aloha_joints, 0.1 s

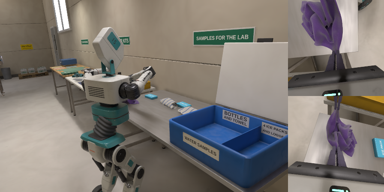R joints 105 -10 -112 71 -78 39 10, 504 235 105, 26 51 -82, 93 -35 8, 5. L joints 103 53 -108 56 -78 84 -108, 569 477 104, 8 -3 -100, -94 34 -8, 5. Torso joints 302. Base. Camera -962 -1156 687, 75 60 -28, 61 -79 -7
[1.802, 0.921, -1.882, 0.984, -1.360, 1.468, -1.887, 0.04, 1.839, -0.174, -1.950, 1.247, -1.362, 0.685, 0.182, 0.04, 0.302, 0.000, 0.000, 0.000]

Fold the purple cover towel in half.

[1.900, 0.934, -1.916, 1.054, -1.328, 1.494, -1.835, 0.03, 1.932, -0.120, -1.929, 1.344, -1.358, 0.727, 0.219, 0.02, 0.301, 0.000, 0.000, 0.000]
